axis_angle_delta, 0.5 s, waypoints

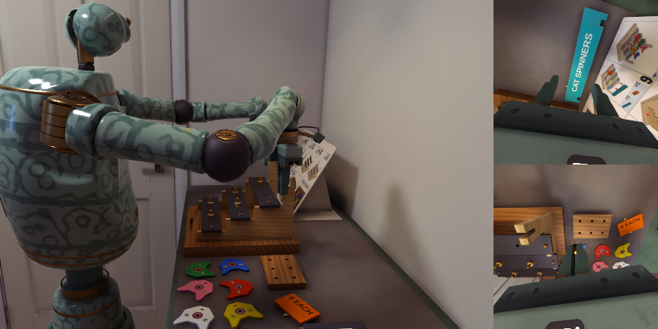R 513 -173 213, 0 0 -100, 8 -100 0, 5. L 589 348 152, 0 0 -100, 100 -9 0, 63. Base. Camera 201 -1038 504, 24 94 -24, 97 -24 2

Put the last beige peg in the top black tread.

right position: -0.1 13.3 -0.5; rotation: 0.00 -0.02 1.00 15.5; gripper: 0.1
left position: 0.0 0.0 0.0
base: 0.0 0.0 0.0
